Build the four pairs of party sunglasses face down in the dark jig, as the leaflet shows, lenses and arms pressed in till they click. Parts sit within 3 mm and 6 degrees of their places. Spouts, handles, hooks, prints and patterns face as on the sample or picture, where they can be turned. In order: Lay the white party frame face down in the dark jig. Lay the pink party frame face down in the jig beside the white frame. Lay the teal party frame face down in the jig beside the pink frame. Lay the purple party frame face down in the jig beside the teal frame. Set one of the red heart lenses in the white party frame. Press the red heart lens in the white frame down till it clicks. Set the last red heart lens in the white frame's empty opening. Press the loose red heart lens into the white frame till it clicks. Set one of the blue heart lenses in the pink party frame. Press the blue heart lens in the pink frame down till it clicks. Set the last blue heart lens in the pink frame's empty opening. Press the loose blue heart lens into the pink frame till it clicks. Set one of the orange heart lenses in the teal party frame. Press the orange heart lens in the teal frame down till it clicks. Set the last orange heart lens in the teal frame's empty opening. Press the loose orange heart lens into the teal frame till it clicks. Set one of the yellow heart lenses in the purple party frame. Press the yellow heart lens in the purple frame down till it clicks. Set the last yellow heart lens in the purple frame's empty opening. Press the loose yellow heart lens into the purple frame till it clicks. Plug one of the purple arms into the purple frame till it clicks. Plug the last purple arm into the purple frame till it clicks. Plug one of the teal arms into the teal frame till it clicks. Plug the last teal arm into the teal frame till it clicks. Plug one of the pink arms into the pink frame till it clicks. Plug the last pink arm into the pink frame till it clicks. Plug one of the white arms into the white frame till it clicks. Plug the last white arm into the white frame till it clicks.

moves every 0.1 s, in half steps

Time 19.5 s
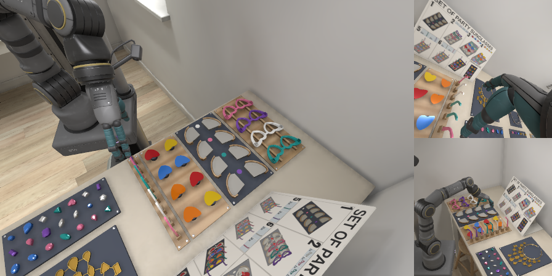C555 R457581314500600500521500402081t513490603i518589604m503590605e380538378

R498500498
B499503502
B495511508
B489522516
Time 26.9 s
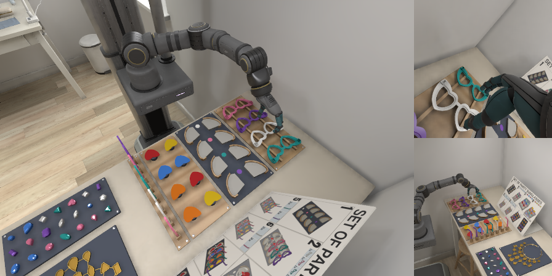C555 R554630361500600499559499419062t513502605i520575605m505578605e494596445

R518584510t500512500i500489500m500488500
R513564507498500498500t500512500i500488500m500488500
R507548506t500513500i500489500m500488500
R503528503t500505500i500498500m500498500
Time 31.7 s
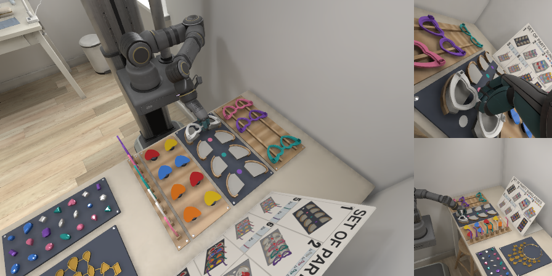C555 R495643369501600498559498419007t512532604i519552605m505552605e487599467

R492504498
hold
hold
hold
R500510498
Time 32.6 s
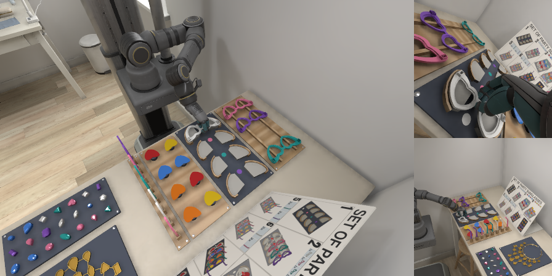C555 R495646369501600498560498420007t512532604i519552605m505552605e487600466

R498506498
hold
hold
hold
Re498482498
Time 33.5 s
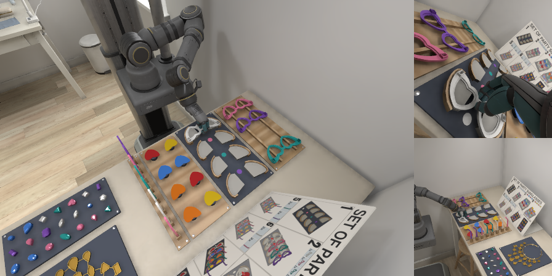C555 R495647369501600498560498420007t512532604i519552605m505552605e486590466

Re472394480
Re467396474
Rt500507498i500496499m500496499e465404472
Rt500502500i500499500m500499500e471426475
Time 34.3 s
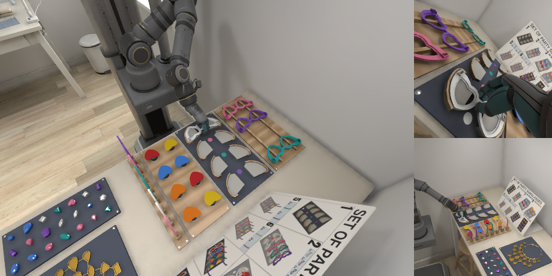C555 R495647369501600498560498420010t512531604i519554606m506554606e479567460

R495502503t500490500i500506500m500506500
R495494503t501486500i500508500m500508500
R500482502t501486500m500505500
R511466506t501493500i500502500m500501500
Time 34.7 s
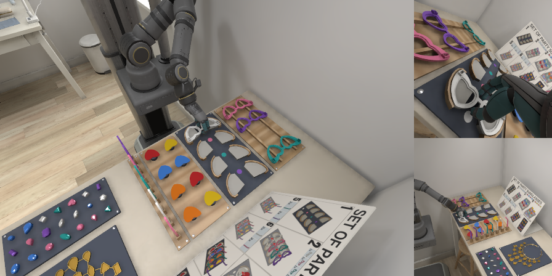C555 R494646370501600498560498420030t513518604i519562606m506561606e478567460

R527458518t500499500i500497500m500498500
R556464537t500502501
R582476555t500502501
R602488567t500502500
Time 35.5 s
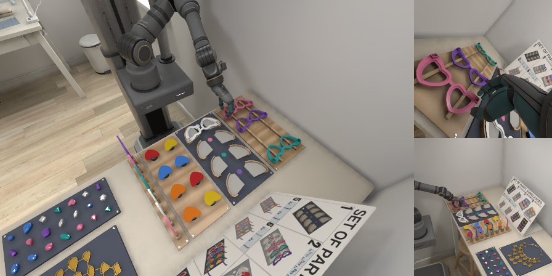C555 R521641388501600498560498420026t513520605i519558606m506559606e471571475

R585504559500502498500e492502510
R564508544e497502505
R545510530
R525508516
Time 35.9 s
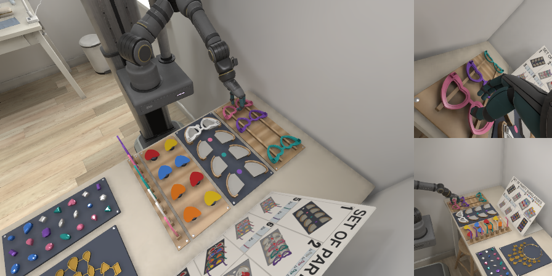C555 R530642395501600498559498419026t513520605i519558606m506559606e470572477

hold
hold
hold
R500502498
R500510498
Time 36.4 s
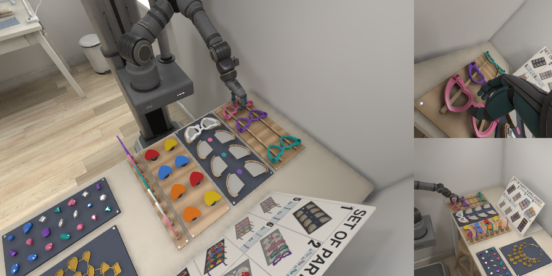C555 R532642396501600498559498419026t513520605i519558606m506559606e470572477

R500522498
R498524500
R498520500
R498512498
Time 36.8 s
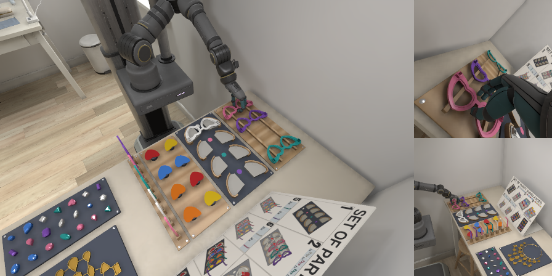C555 R532646397501600498559498419026t513520605i519558606m506559606e471573477

R498506498502500500500
hold
Rt500503500i501496500m500496500
Rt500505500i501494500m500494500
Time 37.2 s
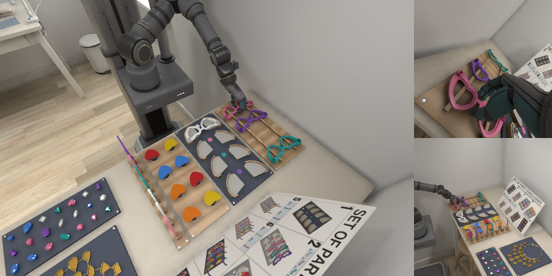C555 R532646397501600499559498419025t513521605i520558606m506558606e471573476

Ri500494500
Rt500504500i500493500m500494500
Rt500505500i500493500m500494500
Ri500498500m500498500
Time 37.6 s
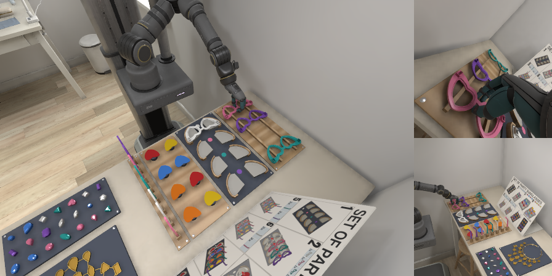C555 R532646397501600499559498419014t513524605i520551606m506551606e471573476

Rt500506499i500500499m500500499
Rt500507499
hold
Rt500506500
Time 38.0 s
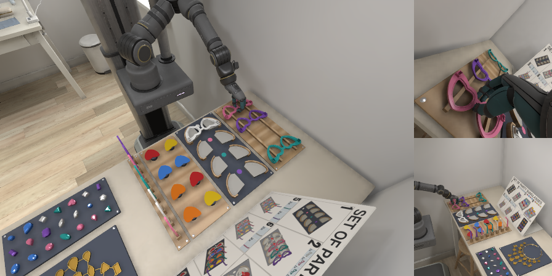C555 R532646397501600499559498419012t513528605i521552606m506553606e471573476

Rt500506500
Rt500507500
Rt500507499
Rt500507497i499497499m499497499
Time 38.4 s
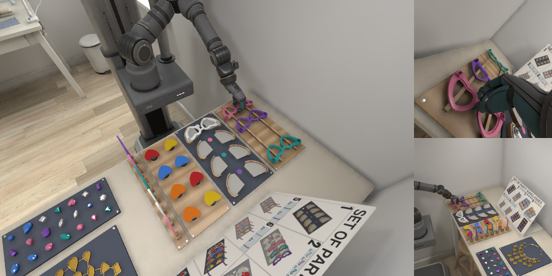C555 R532646397501600499559498419010t513531606i521552606m506553606e471573476

Rt501510496i499494499m499495498
Rt501513495i499493498m499493497
R498498498t501512496
R498492498i499494498
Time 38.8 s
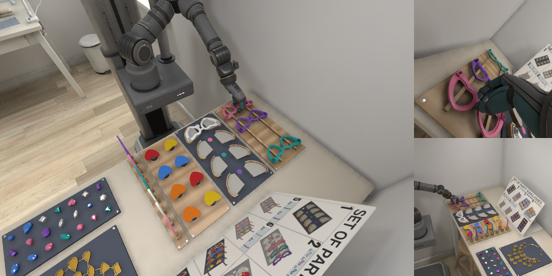C555 R532646397501600499559498419007t513532605i520551606m505552605e471573476

R499482496
R493470486
R484464472
R464468439e505470466
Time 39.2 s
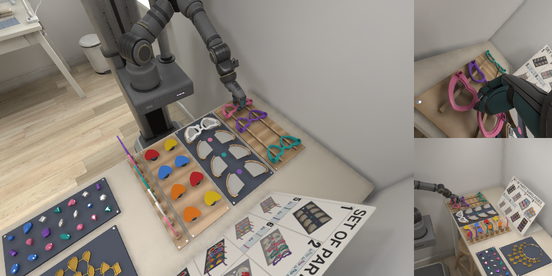C555 R532643396501600499559498419007t512532605i520551605m505552605e470571476

R446476409e515458442
R435486384e522452419
R427494372e525450403
R424498367e525458393
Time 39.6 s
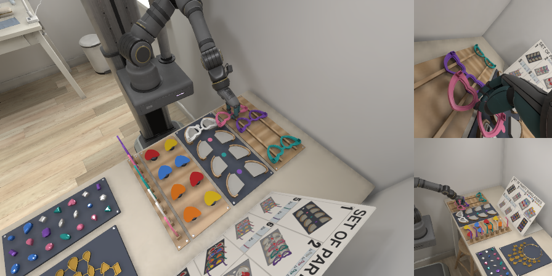C555 R523640379501600499559499419007t512532605i520551605m505552605e473564465

R424500369e526470391
R427504376e524482397
R434510390e523494405
R449516415
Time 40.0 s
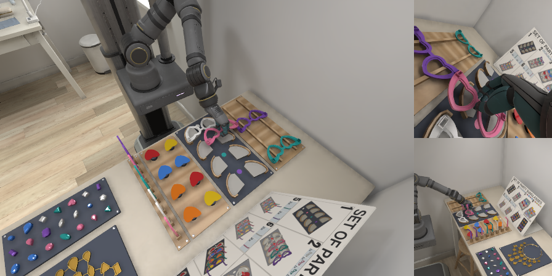C555 R511641359501600499559499419007t512532605i520551605m505552605e478560448

R467520444
R482516470
R491510486
hold
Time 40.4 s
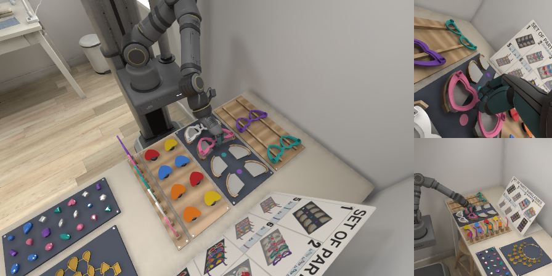C555 R507643352501600499559499419007t512532605i520551605m505552605e480561441

hold
hold
R498508498500502500500
R501516496500504500500
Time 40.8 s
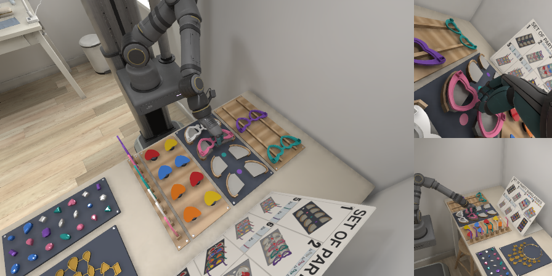C555 R507644352501600499559498419007t512532605i520551605m505552605e480561441

R501520496
R500518498
hold
hold
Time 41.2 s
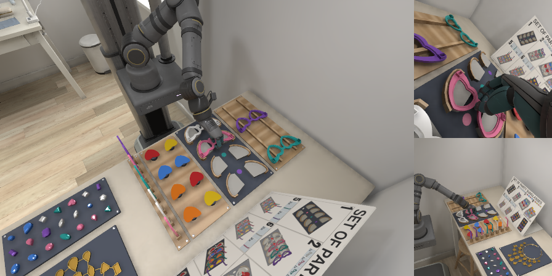C555 R507647352501600499558498418007t512532605i520551605m505552605e481563440

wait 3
Rt500508497i499496498m500496498
R498502500t500503499i500499499m500499499
R498504500t500499500i500501500m500501500
R498504502t500499500i500501500m500501500
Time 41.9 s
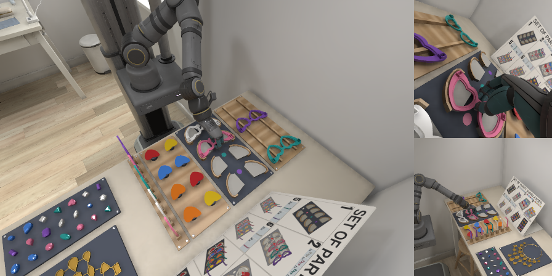C555 R507647352501600499558498418009t512531605i520552605m506553605e481563440

R497504503t500498500i500502500m500502500
R495502503t500497500i500502500m500502500
R495494503t500491500i500506500m500506500
R500484502t500486500i500509500m499509500
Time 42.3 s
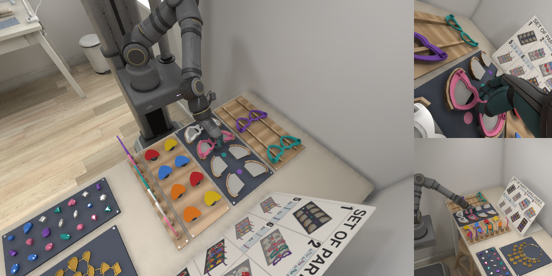C555 R507647352501600499558498418011t512531604i520554605m506555605e481562441

R515468499t500485500i500509500m499509500
R536458495t500491499i500503500m500503500
R572464489t500499500i500498500m500498500e515520507
R606476484t500503500i500496500m500495500e533544501
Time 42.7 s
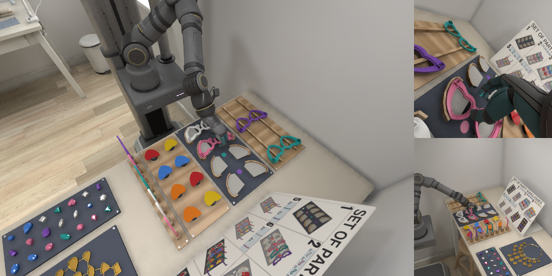C555 R512642352501600499558499418033t512517604i520561605m505563605e480562442

R631488481m500496500e545562491
R641496481500498500500e547572481
R645500482e545578471
R645502482e541582462
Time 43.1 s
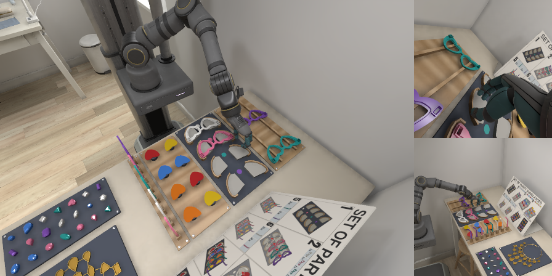C555 R530640350501600499558499419026t512520604i520559605m505559605e488573440

R645502480e534584448
R643502482500498498500e527584432
R635502482
R620504485
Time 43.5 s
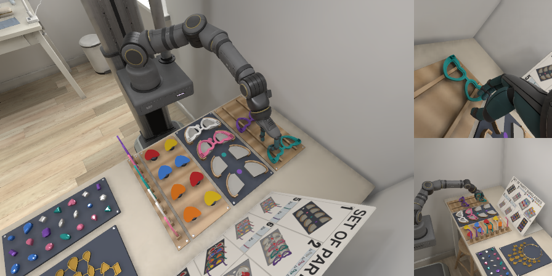C555 R556640347500600499559499419026t512520604i520558605m505559605e493586430

R590510489
R563514493
R536510495
hold
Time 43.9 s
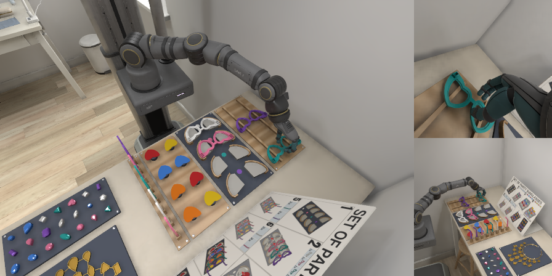C555 R569642346500600499559499419026t512520604i520558605m505559605e492594418

hold
hold
hold
hold
R498510500
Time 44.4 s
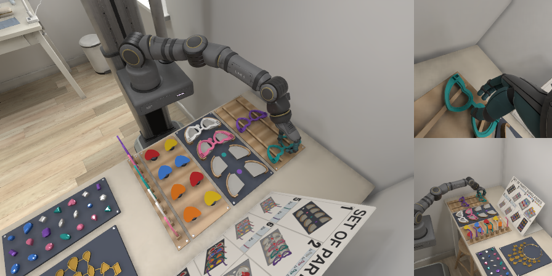C555 R569642346501600499559499419026t512520604i520558605m505559605e492595417

R498522500
R498526502
R498520500
hold
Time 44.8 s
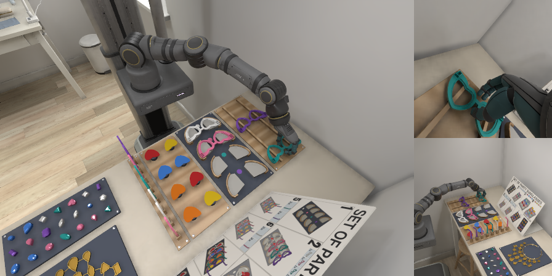C555 R569646346501600499559499419026t512520604i520558605m505559605e492596418

R498504500
hold
Rt500502500i500498500m500498500
Rt500504500i500495500m500496500
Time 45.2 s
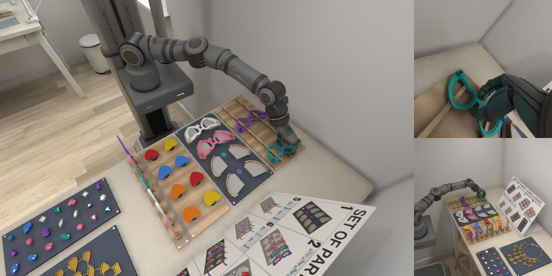C555 R569646346501600499559499419025t512521604i520558605m505558605e492596418

Rm500496500
Rt500504500i500495500m500496500
Rt500504500i500495500m500495500
Rt500504500i500495500
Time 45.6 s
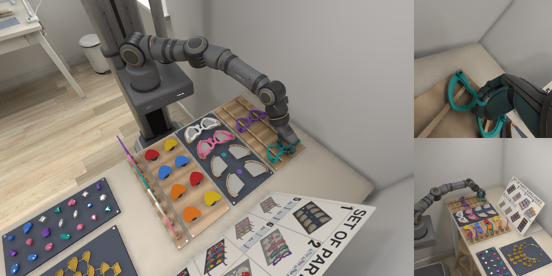C555 R569646346501600499559499419016t513524605i520552606m505553605e492596418

Rt500505500i500499500m501500500
Rt500505500m500501500
Rt500506500
Rt500507500
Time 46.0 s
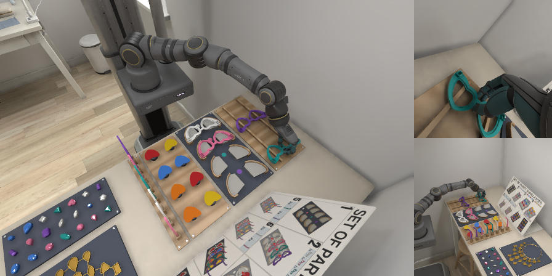C555 R569646346501600499559499419014t512527605i520552606m506554606e492596418

Rt500507500
Rt500508499
Rt500505498i500497499m500498499
Rt501508497i499495499m500496499
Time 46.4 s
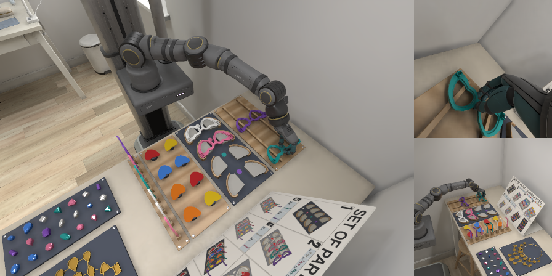C555 R569646346501600499559499419010t512531605i520552606m505554605e492596418

Rt501511496i499493498m500494498
Rt501513495
hold
R498492500m499495498
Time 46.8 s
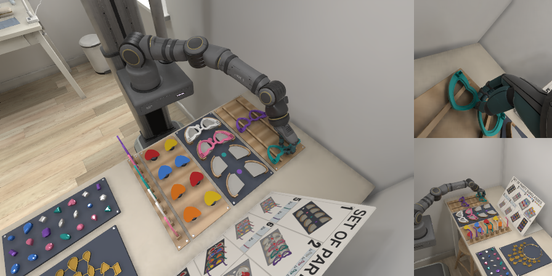C555 R569646346501600499559499419007t512533604i520551605m506553605e492596418

R496482499t501511496
R484470497
R467462493
R432466485
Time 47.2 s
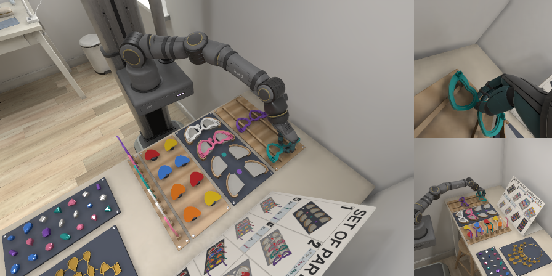C555 R567642345501600499559499419007t512533604i520551605m505553605e492594419

R398476478e497438561
R371488474e494434556
R354494473
R349498471500500502500
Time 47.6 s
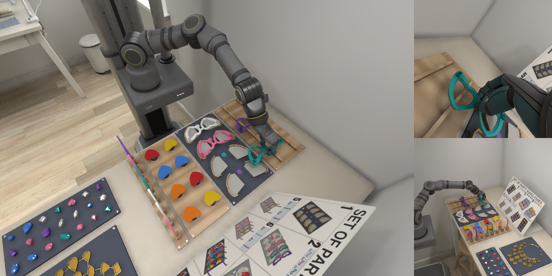C555 R547639341502600499559498419007t512533604i520551605m505553605e492583428

R348502473
R358508474e472438498
R374512477e475452493
R404518481e482470488
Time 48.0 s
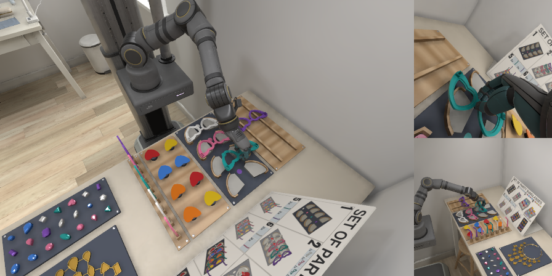C555 R526641337501600499559498419007t512533604i520551605m505553605e487572429

R434520486e490484490
R463518492
hold
hold
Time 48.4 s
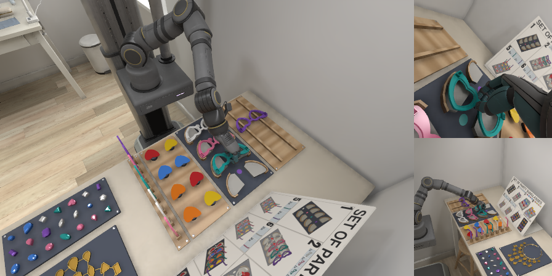C555 R520643335501600499559498419007t512533604i520551605m505553605e486570427

hold
hold
R498508500500504500500
R500518498498508500500
R500522498
